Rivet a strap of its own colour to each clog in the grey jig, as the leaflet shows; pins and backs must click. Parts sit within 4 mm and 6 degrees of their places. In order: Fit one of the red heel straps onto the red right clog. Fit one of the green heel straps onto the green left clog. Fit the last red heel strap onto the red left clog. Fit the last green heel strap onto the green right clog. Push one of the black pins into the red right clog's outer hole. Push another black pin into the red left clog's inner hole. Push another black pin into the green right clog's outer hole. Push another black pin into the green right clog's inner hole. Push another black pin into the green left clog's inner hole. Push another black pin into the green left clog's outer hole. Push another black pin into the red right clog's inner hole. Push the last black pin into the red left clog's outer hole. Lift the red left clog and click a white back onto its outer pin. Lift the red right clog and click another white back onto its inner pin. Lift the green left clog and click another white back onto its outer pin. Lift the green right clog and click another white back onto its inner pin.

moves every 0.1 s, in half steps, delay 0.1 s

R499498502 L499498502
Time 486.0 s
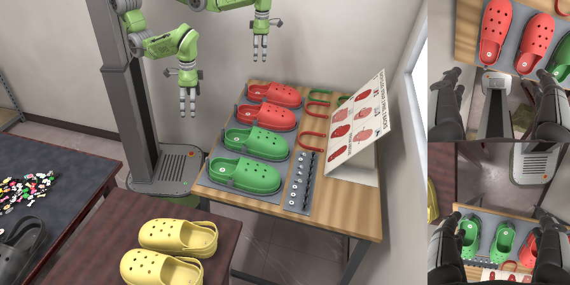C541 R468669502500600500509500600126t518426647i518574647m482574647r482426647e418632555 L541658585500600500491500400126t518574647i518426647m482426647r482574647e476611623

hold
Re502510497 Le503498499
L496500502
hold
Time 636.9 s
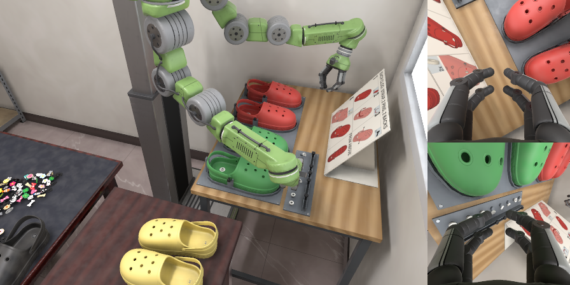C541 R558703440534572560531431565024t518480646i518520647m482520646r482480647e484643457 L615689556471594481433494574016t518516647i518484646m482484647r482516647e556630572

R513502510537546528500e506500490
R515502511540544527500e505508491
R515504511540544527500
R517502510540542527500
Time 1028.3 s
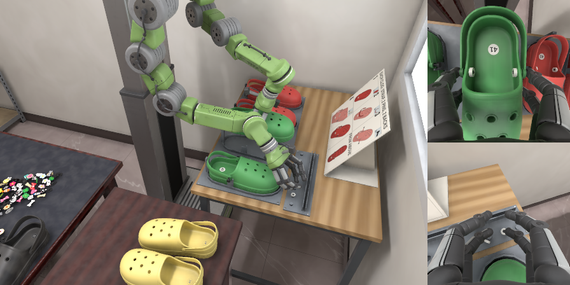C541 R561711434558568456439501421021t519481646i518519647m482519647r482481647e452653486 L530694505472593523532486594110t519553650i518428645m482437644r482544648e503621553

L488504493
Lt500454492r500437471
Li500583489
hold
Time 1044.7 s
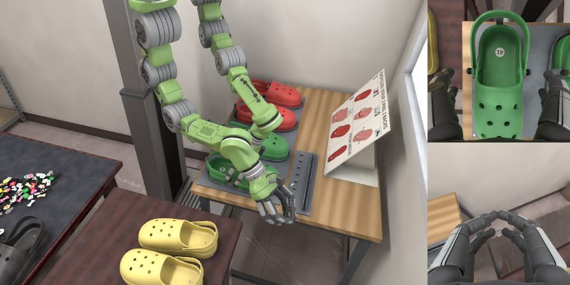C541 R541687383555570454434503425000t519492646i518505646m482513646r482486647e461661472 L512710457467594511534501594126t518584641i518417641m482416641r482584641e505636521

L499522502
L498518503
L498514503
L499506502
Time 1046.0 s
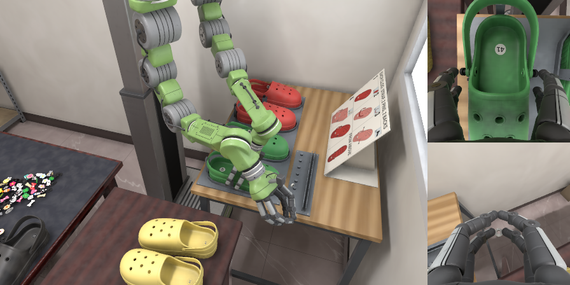C541 R540687383555570454434503425000t519492646i518505646m482513646r482486647e461661472 L512716456467594511534501594126t518577645i518423644m482422644r482575646e506638520

Lt500498502m500503503
Lt500491503i500515505m500515505r500484505
Lt500499501i500501501m500503501r500499501
hold
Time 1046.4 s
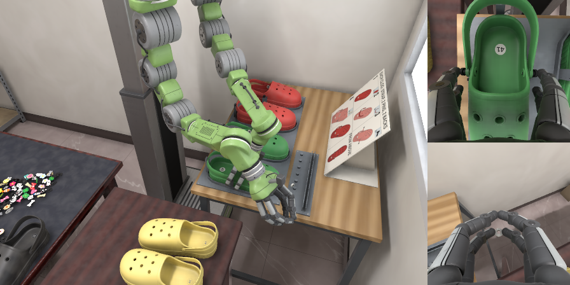C541 R540687383555570454434503425000t519492646i518505646m482513646r482486647e461661472 L512716456467594511534501594126t518574647i518426646m482426647r482572647e506638520

L500496504
L499494502t500499499i500501499m500501499r500500498
L499494502t500492499i500508499m500508499r500493499
Lt500488500i500511500m500512500r500490500
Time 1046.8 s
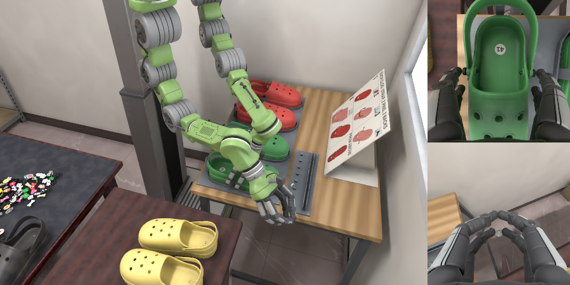C541 R541687383555570454434503425000t519492646i518505646m482513646r482486647e461661472 L512715456467594511534501594126t518574647i518427647m482427647r482572647e506638520

Lt500488500i500511500m500511500r500489500
Lt500498501i500498500m500512500r500489500
Lt500504501m500512500r500489500
Lm500512500r500489500
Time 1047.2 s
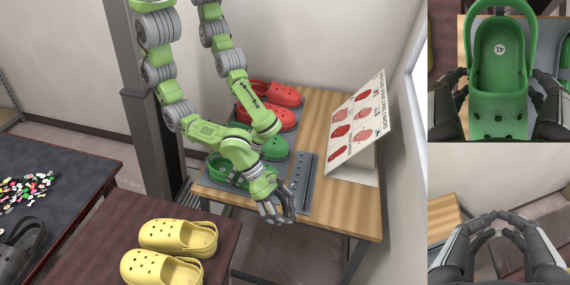C541 R540687383555570454434503425000t519492646i518505646m482513646r482486647e461661472 L512715457467594511534501594117t518565646i518433646m482441647r482560647e506638520

Lt500495501i500509502m500505501r500496501
Lt500475502i500535503m500530499r500470499
Lt500455499i500563494m500556487r500444488
Lt500442493i500581480m500574471r500425472
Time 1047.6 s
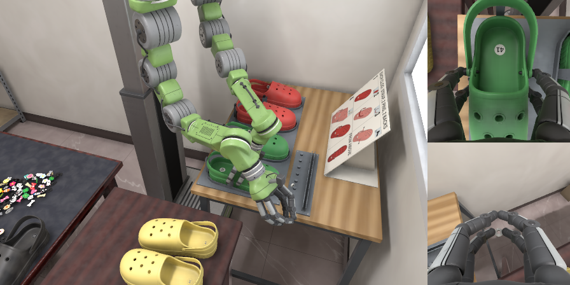C541 R540687383555570454434503425000t519492646i518505646m482513646r482486647e461661472 L512715456467594511534501594114t518565647i518435647m482446647r482555647e506638520

Li500581479m500574470
Lm500574470
hold
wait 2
Lt500446493
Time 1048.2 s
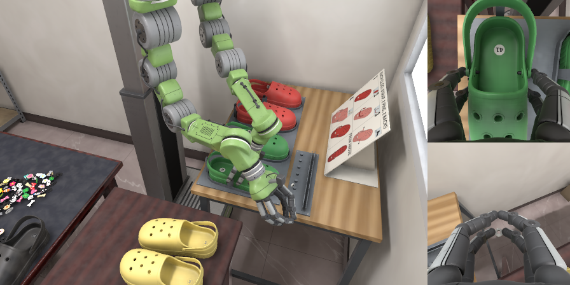C541 R540687383555570454434503425000t519492646i518505646m482513646r482486647e461661472 L512715456467594511534501594110t518562647i518436647m482446647r482553647e506638520

hold
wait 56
L498490503
L498480503
L499468502
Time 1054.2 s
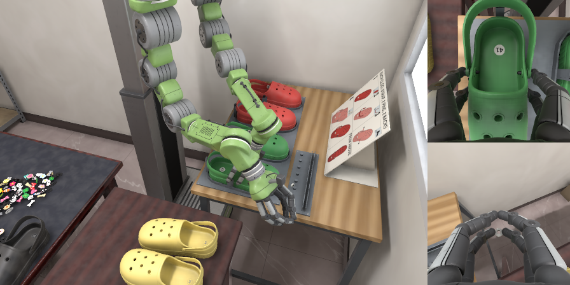C541 R541687383555570454434503425000t519492646i518505646m482513646r482486647e461661472 L512714457467594511534501594110t518562647i518436647m482446647r482553647e506638520

L498460503
L499450502
L500442504
L511436509497498498500e502488513
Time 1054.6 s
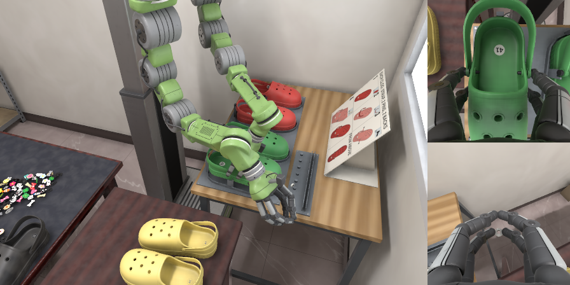C541 R540687383555570454434503425000t519492646i518505646m482513646r482486647e461661472 L512705456467594511534501594109t518562647i518437647m482446647r482553647e505636521

L523436516494496494500
L543440525488490493500
L562444536483486490500
L583450548475482488500
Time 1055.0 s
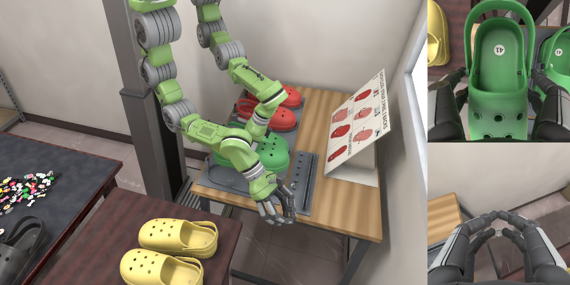C541 R540687383555570454434503425000t519492646i518505646m482513646r482486647e461661472 L519692460471596502529506596109t518562647i518437647m482446647r482553647e505634528

R502496508 L598454554469478486500
R512486532498498503500 L606456557466474487500
R521472560494494506500 L608454558463474488500
R530462589493490508500 L605454558460474489500m500575470
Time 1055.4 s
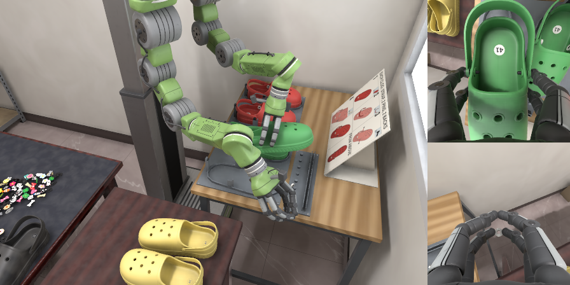C541 R542686387554570454435501424000t519492646i518505646m482513646r482486647e461661473 L540682470482595475514527595109t518562647i518437647m482446647r482553647e507640545

R535456608493486508500 L604454560460472489500
R534454621494484506500e494494518 L604454560459470490500e504534558
R531454626498482503500 L602456559457472491500
R529456630501482498500 L604458560455472490500
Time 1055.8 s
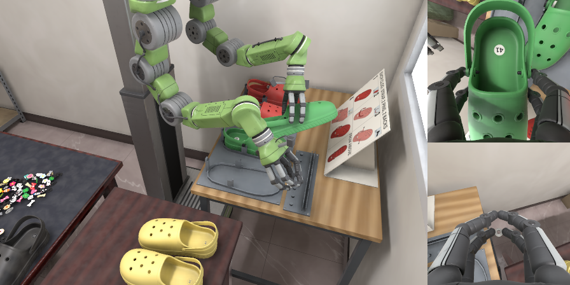C541 R549677410555571456443494418000t519492646i518505646m482513646r482486647e458660480 L564672482497584446498554584110t518562647i518436647m482446647r482553647e508646559

R527456629503482495500 L603456562453470489500
R523460631507480492500 L600460562452470491500
R521460632509480489500 L597464560452472491500
R521462632512480484500 L586468554458474489500
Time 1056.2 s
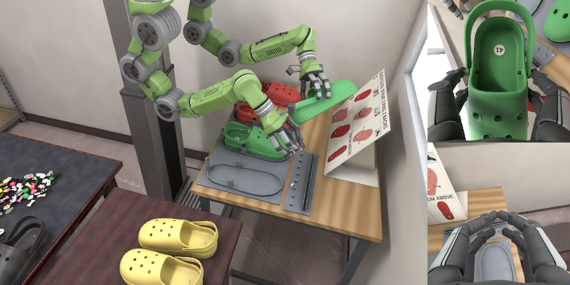C541 R555668438563569466454498411000t519492646i518505646m482513646r482486647e452659485 L586663494516560422487580558110t518562647i518436647m482446647r482553647e508651568

R521466632515480481500 L571474545466478492500i499580479
R521468632517480478500 L549482531473484494500i499580479
R522468630518480473500 L531490518481490496500i499580479
R526468631520478470500 L514494508i499580479
